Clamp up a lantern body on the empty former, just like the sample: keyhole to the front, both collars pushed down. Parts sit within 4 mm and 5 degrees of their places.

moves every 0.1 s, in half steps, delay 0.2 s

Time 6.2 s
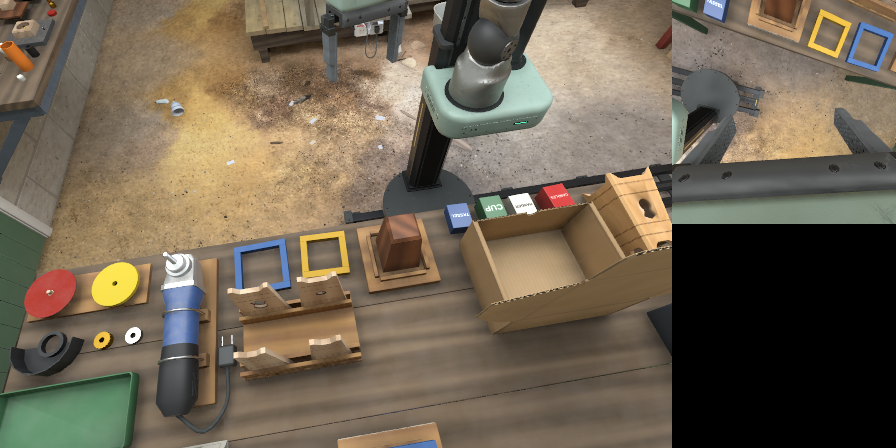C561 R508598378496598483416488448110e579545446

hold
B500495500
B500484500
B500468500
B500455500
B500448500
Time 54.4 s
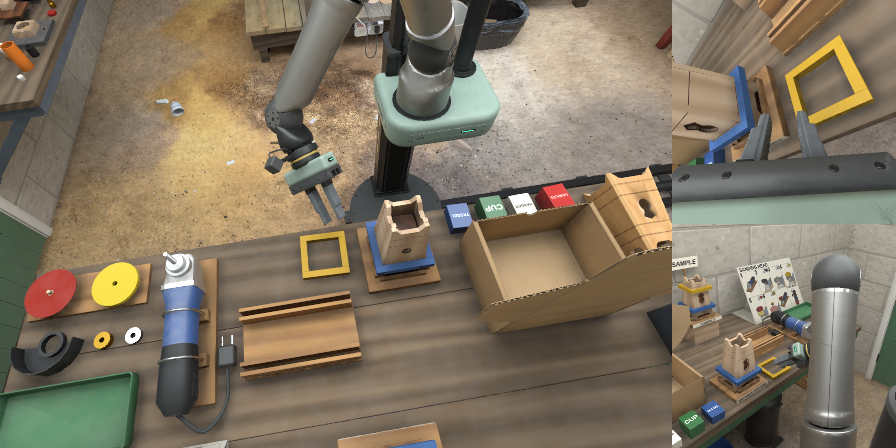C561 R493661339539563433417555504028e522557409

R483510482509488532540
R486512480507488533540
R490512478508488534540
R492514477508488534540
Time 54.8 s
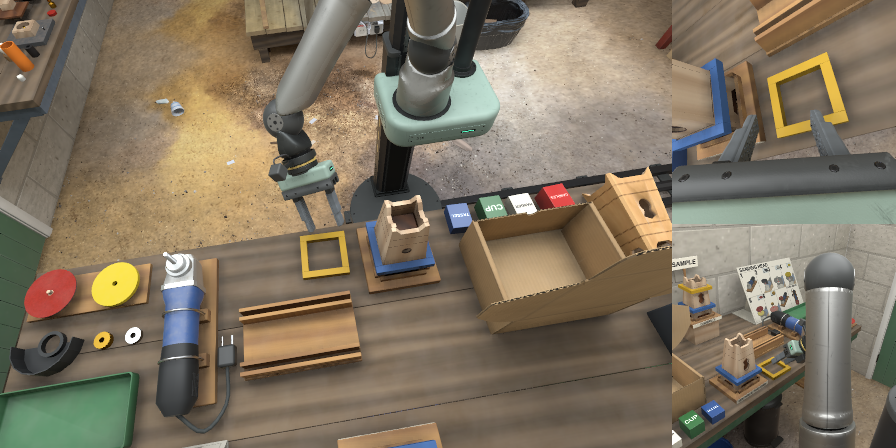C561 R489663335528576441406533498068e526557408

R495516475509488532513
R495518475508490530500
R497514479506492527500
R498510485505494520500
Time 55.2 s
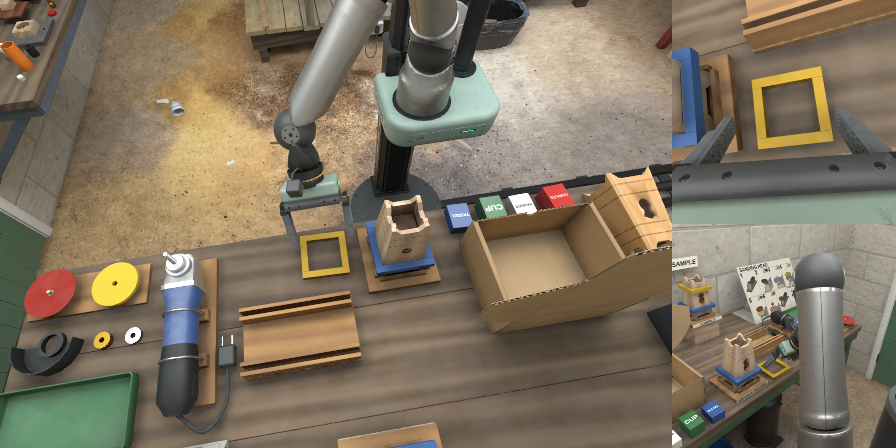C561 R487667330513584448401509490110e531557404

R498506492501496511500
R500502496
R500500500500500500500
hold
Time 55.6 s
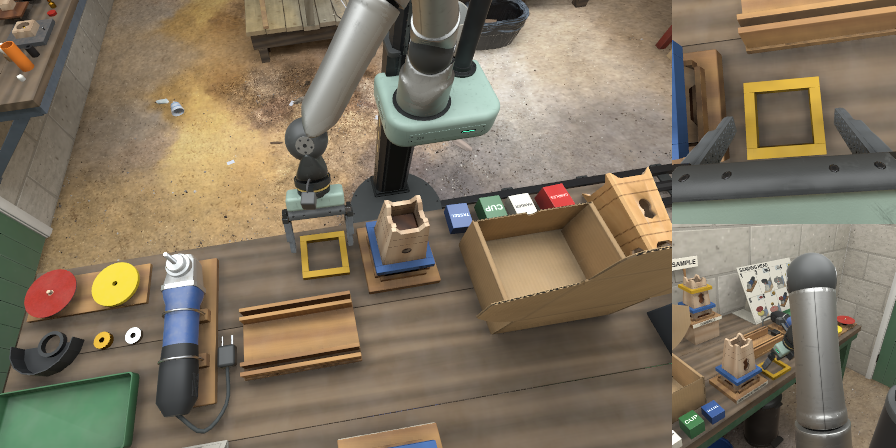C561 R487668327506586450401500487110e532557403

R500502500
R501514497
R501530495502500499500
R502536492
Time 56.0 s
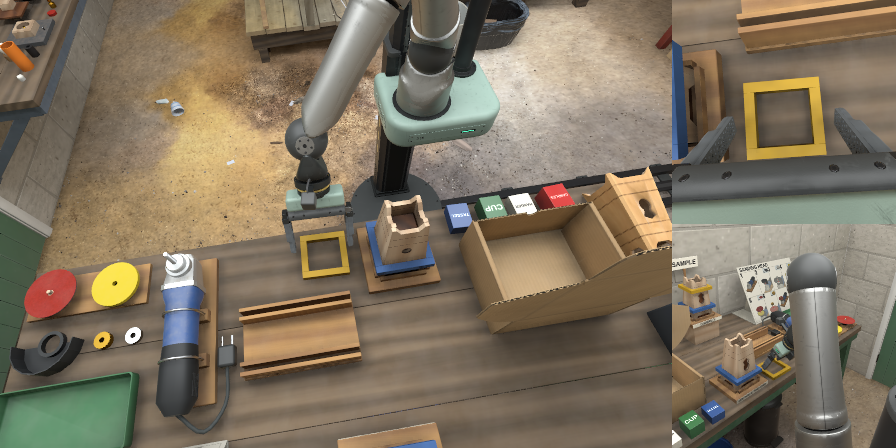C561 R487669327506586450401500487110e532558402

R502532492
R502522496
hold
R500502500
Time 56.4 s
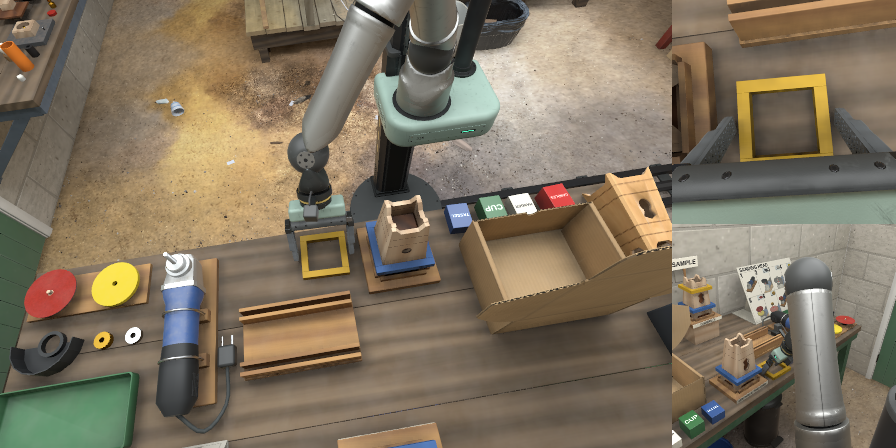C561 R487676326507587451401500487110e530561398

R500500500500500500477
hold
R500500500
hold
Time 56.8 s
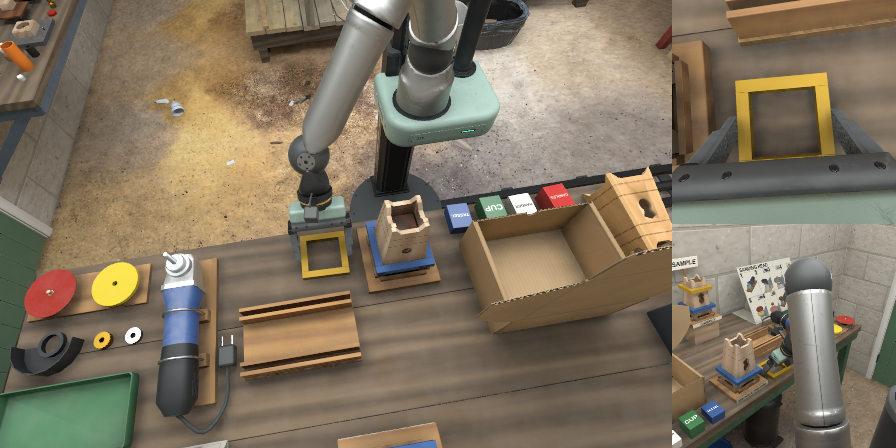C561 R487676326507587451401500487099e530561398

hold
hold
R500472500
R500442500
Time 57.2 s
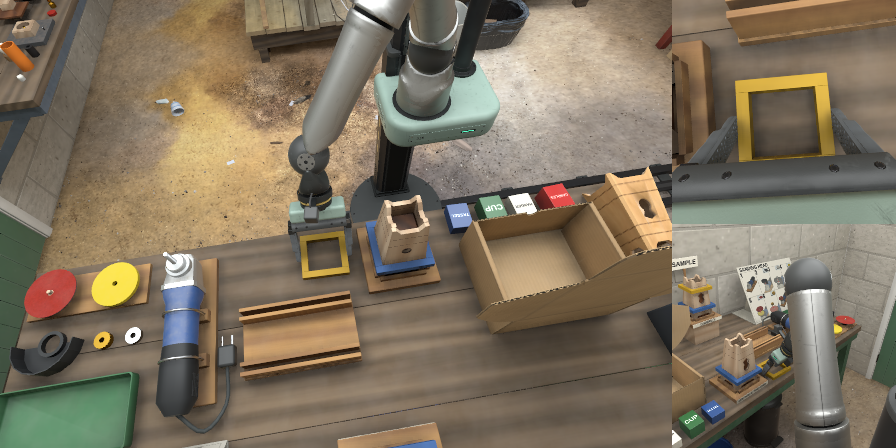C561 R487676326507587451401500487099e530561398

R502418499
R503404498
R512398500
R519398501500498500500
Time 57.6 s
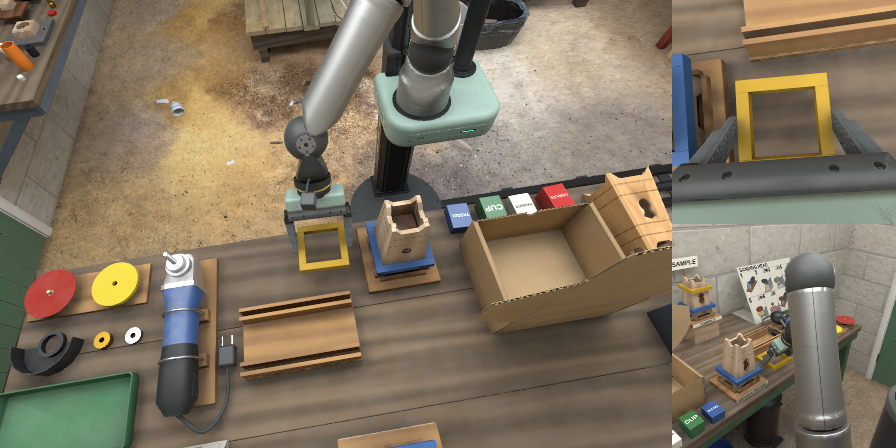C561 R488659325507587450401500487099e536555406

R527400499
R534402499500498500500
R543408499
R554416497500498500500
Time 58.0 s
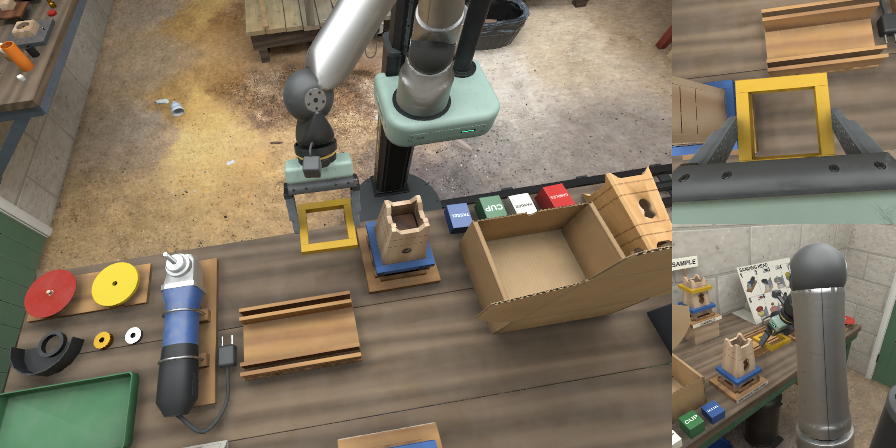C561 R494637325507587451401500486099e543549417

R575444499500496500500
R594472499
R600492498502498499500
R597502497
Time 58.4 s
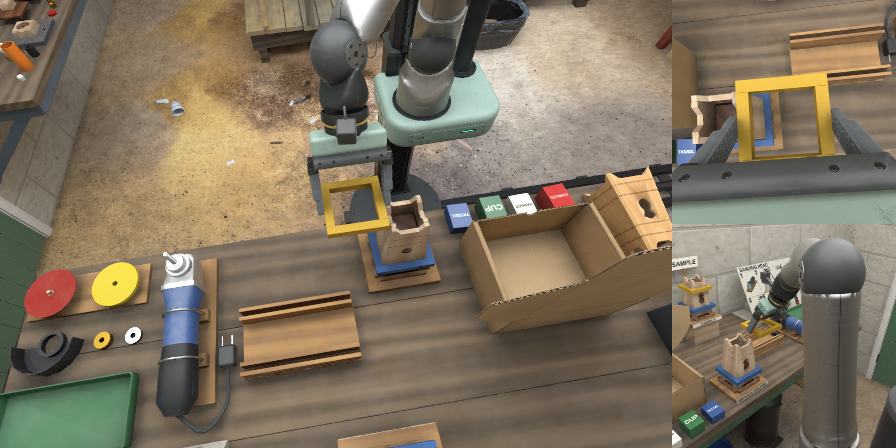C561 R510624325508587451401500484099e548546429

R575512499500498500500
R548516500
R523512501
R507504501
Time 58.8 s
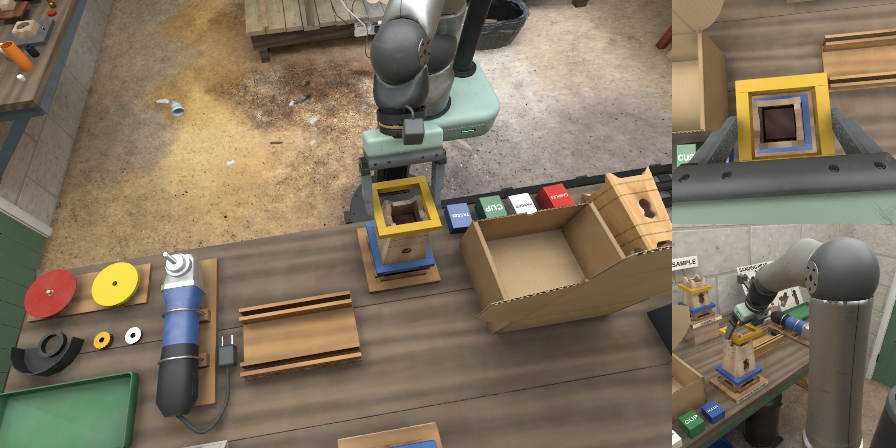C561 R526626325508587451401500483099e550545434

hold
hold
hold
hold
